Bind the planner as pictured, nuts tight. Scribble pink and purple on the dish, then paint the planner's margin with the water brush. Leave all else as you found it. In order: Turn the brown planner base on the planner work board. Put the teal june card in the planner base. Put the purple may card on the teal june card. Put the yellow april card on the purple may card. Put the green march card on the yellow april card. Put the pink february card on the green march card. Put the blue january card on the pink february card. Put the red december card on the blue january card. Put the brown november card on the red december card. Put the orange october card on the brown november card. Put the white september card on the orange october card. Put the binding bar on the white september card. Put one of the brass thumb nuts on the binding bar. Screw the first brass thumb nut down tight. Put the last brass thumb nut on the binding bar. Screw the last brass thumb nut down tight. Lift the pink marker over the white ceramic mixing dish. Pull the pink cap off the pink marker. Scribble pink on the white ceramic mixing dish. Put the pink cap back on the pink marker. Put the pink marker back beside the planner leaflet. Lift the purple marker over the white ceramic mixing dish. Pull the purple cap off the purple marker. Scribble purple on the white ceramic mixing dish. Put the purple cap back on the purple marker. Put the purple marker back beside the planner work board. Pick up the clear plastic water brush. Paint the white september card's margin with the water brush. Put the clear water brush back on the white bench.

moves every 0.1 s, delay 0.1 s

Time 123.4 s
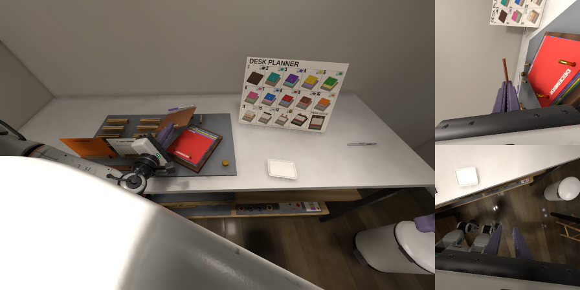C551 R601580263500600500591500460030e629522194 L459602352525512596524596482002e380552294 E524552

L520517462509523520500
L514519468507518516500
L507521481505510510500
L503517492502504504500
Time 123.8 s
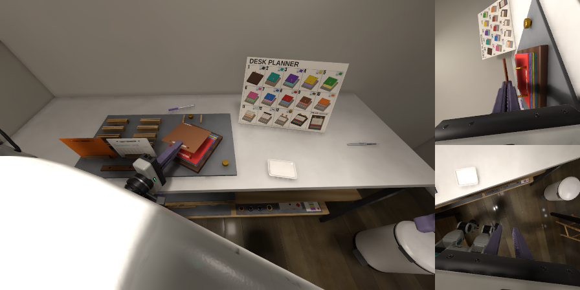C551 R601580263500600500591500460030e629522194 L465610339546510588497599490002e379553292 E524552

hold
L500502500
L500500500500500500500
hold
hold
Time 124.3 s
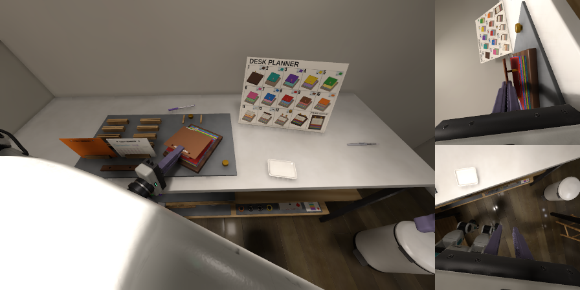C551 R601580263500600500591500460030e629522194 L465613337548510587495599491002e380555293 E524552

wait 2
L500501501
L500502501
L501503501
L500504500
L500504500
